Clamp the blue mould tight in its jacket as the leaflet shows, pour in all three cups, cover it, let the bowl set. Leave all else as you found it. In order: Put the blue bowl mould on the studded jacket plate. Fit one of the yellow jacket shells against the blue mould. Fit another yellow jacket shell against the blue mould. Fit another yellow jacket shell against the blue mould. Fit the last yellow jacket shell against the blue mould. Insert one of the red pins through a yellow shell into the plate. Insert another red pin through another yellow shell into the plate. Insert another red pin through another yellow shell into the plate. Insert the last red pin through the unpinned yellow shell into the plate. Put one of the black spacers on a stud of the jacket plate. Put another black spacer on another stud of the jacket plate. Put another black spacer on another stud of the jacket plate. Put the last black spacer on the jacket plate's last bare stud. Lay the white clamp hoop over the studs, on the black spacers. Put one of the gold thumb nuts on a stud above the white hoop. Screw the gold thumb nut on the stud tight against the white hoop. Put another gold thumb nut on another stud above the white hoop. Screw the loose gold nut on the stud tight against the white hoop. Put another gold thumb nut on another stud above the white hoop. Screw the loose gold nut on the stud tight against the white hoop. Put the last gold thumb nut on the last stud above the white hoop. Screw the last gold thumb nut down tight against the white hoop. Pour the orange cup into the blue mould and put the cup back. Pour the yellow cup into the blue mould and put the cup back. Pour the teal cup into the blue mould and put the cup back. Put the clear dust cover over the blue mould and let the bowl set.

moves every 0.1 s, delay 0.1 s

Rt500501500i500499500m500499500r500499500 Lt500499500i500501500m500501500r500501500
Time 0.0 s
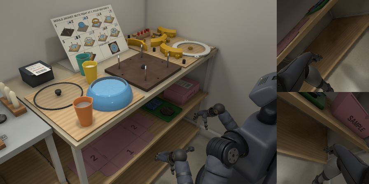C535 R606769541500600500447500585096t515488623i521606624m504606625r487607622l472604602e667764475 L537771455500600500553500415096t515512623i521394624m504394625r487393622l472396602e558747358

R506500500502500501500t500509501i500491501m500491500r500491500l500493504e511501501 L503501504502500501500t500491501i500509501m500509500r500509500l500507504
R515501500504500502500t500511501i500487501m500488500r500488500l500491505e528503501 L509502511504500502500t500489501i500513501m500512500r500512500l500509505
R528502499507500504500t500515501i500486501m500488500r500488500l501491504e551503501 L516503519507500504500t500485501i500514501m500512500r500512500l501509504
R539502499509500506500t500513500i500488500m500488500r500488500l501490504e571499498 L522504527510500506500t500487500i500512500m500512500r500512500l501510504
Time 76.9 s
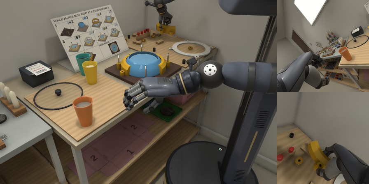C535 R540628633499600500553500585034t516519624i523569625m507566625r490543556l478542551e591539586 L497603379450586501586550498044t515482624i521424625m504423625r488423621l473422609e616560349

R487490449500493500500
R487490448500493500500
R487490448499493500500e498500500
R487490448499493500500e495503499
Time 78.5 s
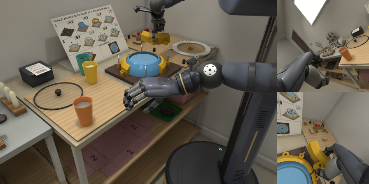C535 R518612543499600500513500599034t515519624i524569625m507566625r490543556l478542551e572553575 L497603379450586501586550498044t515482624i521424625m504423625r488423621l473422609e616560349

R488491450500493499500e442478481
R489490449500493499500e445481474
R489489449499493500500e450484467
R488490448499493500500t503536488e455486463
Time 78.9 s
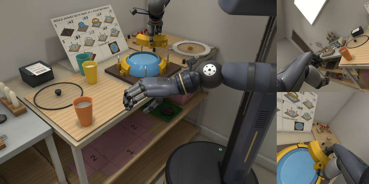C535 R513608521500600500502500600034t515519624i524569625m507566625r490543556l478542551e547544567 L497603379450587501587550498044t515482624i521424625m504423625r488423621l473422609e616560349

R488491448500493499500e459489459
R488492449500493499500e465492457
R489497452499493500500e472494459
R492507463499495500500e481497466
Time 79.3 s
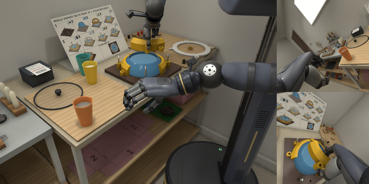C535 R508604498500600500491500600034t515519624i524569625m507566625r490543556l478542551e529539549 L497603379450587501587550498044t515482624i521424625m504423625r488423621l473422609e616560349

R495517476500497500500e491505475
R497522489e498509485
R499521497
R500512500
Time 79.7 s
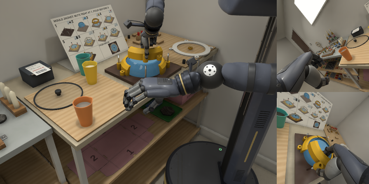C535 R505612489500600500487500599034t515519624i524569625m507566625r490543556l478542551e524540538 L497603379450587501587550498044t515482624i521424625m504423625r488423621l473422609e616560349

hold
hold
hold
hold
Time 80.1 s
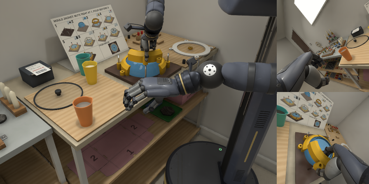C535 R505614489500600500487500599034t515519624i524569625m507566625r490543556l478542551e525542537 L497603379450587501586550498044t515482624i521424625m504423625r488423621l473422609e616560349

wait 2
R501500501499497501500
R502502501498494501500
R502504501498495501500
R501506501
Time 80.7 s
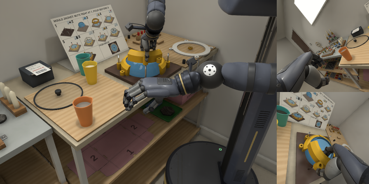C535 R506614489499600498483502598034t515519624i524569625m507566625r490543556l478542551e525542538 L497603379450587501587550498044t515482624i521424625m504423625r488423621l473422609e616560349

R500508500
R500508500
R500505500
hold
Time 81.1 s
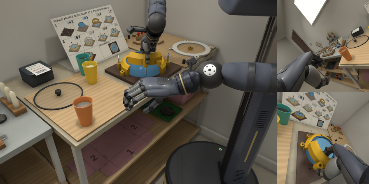C535 R506618489499600497481502598034t515519624i524569625m507566625r490543556l478542551e526543538 L497603379450587501587550498044t515482624i521424625m504423625r488423621l473422609e616560349

hold
R500507500
R500516500t501527492i499488497m499488495
R501520500t500510499i500496500m500496499
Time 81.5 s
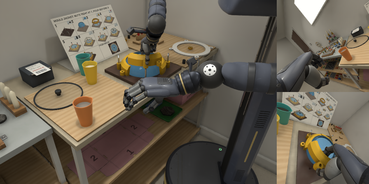C535 R506619489498600497481502598034t515519624i524569625m507566625r490543556l478542551e526544538 L497603379450587501586550498044t515482624i521424625m504423625r488423621l473422609e616560349

R501518500500499500500t500499500i500501500m500501500e502506495
R500510500t500498500i500502500m500502500
Rt500498500i500503500m500503500
R501500500t501497500i500504500m500504500
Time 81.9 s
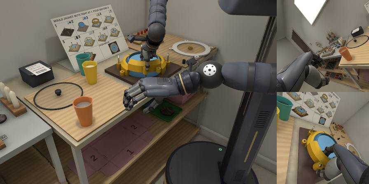C535 R506627489499600497480503598039t515516625i524571625m507568626r490543556l478542551e527547536 L497603379450587501587550498044t515482624i521424625m504423625r488423621l473422609e616560349

Rt500492500i500512500m500514499r500498504l500500503
Rt500495500i500513500m499515499r500499504l500499503
Ri499512500m499513499r500498507l501498506
Ri500504500m499505500l500499503
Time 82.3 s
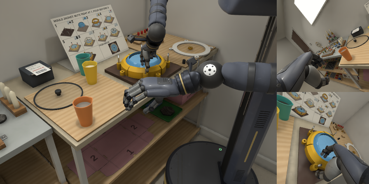C535 R506627489499600497480503598056t515510625i524581625m507581625r490542559l478541553e527547536 L497603379450587501586550498044t515482624i521424625m504423625r488423621l473422609e616560349

Rt500501500r500500503l500500503
Rr500500502l500500502
Rr500500502
Rm500501501
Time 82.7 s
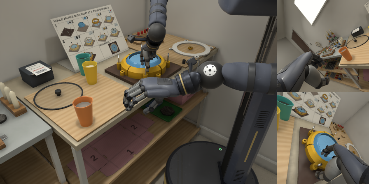C535 R506627489499600497480503598058t515511625i524583625m506584625r490541564l478540557e527547536 L497603379450587501586550498044t515482624i521424625m504423625r488423621l473422609e616560349

Rr500500502l501500501
Rm501501501
Ri500498500
R500498501l500499501
R500488500
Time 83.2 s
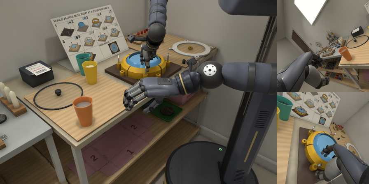C535 R506627489499600497480502598058t515511625i524585625m506582625r490541566l479540559e527547536 L497603379450587501586550498044t515482624i521424625m504423625r488423621l473422609e616560349

R499478503t500504500i500496500m500496500
R498477517t500512500i500488500m500488500
R497482534500499500500i500488500m500488500e505481532
R497490547500498500500t500511500i500489500m500488500e510478540
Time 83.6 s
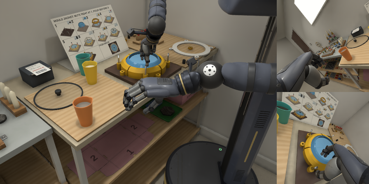C535 R506619492499600497480502598049t515515625i524579625m507579626r490541566l479539560e527543541 L497603379450587501586550498044t515482624i521424625m504423625r488423621l473422609e616560349

R497497553500497500500t500504499i500498499m499497499r500500499e516480542
R497499555t501515496i499493498m499492497r500500497l500501498e521483541
R497499554501498500500t500501500i500499500m500498500r500499500l501500500e523483539
R497499554501497499500t501511497i499493499m500493498r500500499l500500499e525482536
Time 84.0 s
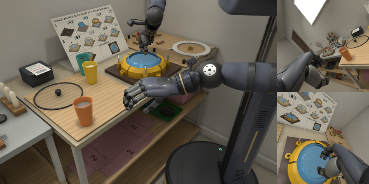C535 R504617514499600497477502597027t515527624i524569624m506569624r490541565l478539559e534534559 L497603379450587501586550498044t515482624i521424625m504423625r488423621l473422609e616560349

R496499554t499495502i500501501m500501501r500500501l500500501e527482534
R496499554500498500500t500507498i500497499m500497499r500500499l500500499e528483530
R496499554500497500500t499493502i501503501m500503502r500500501l500500501e529485527
R496499555501497500500t500495501e529486524
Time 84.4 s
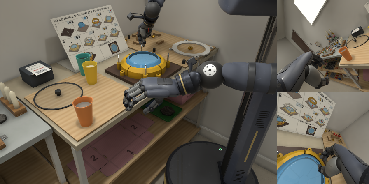C535 R503616538500600498474502596019t515531623i523565625m506565624r490540565l478539559e545527573 L497603379450587501586550498044t515482624i521424625m504423625r488423621l473422609e616560349

R497499554m500503501e528486521
R497499554500498501500e527487518
R496499554500497500500e527489516
R496499554501498500500e523492512
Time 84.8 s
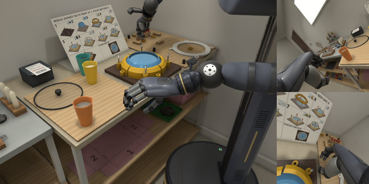C535 R501616562499600498470502595026t515527624i524567625m506567625r490540566l478539560e558521583 L497603379450587501586550498044t515482624i521424625m504423625r488423621l473422609e616560349

R496498554501498500500e521492510
R497499555501498500500e518493508
R497499554500498500500e515495506
R496499554500497501500e513496505
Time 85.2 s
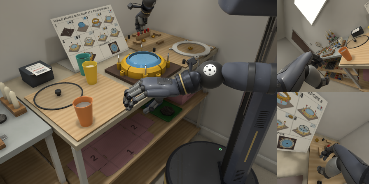C535 R500616586500600499466501594026t515526624i524567625m506567625r490540566l478539560e567517587 L497603379450587501586550498044t515482624i521424625m504423625r488423621l473422609e616560349

R496499554501497501500e508498503
R497499554501498500500e503498501
R496499553501498500500
R496503551501498500500
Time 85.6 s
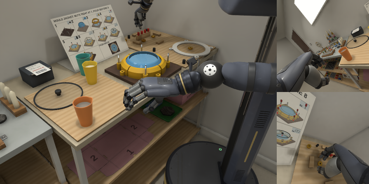C535 R499615610500600499463501593026t515526624i524567625m506567625r490540566l478539560e571516589 L497603379450586501586550498044t515482624i521424625m504423625r488423621l473422609e616560349

R497508546501498500500
R498515530
R499520513
R499514503
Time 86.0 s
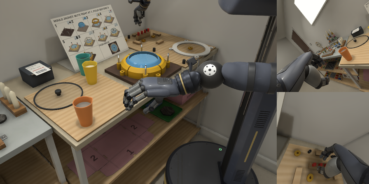C535 R497619629500600500460501592026t515526624i524567625m506567625r490540566l478539560e567520587 L497603379450586501586550498044t515482624i521424625m504423625r488423621l473422609e616560349

hold
R500500499
hold
hold
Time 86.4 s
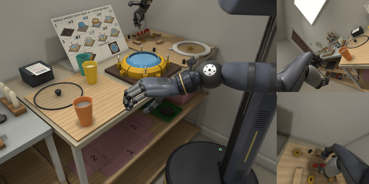C535 R497623630500600500460500592026t515526624i524567625m506567625r490540566l478539560e565523586 L497603379450587501587550498044t515482624i521424625m504423625r488423621l473422609e616560349

hold
R500500500
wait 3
Re506505501
Re509511502
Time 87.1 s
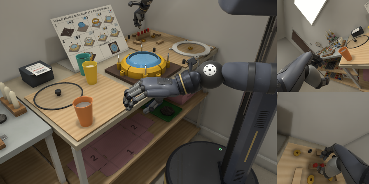C535 R497623630500600500460500592026t515526624i524567625m506567625r490540566l478539560e565523586 L497603379450587501586550498044t515482624i521424625m504423625r488423621l473422609e616560349

Re511511501
Re511510500
Re509511500
Re509512499
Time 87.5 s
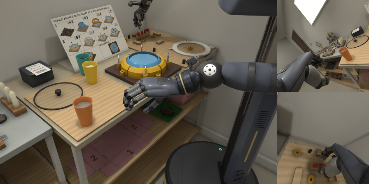C535 R497623630500600500460500592026t515526624i524567625m506567625r490540566l478539560e569527586 L497603379450587501586550498044t515482624i521424625m504423625r488423621l473422609e616560349

Re508512499
Re507511499
Re507512498
Re507512497
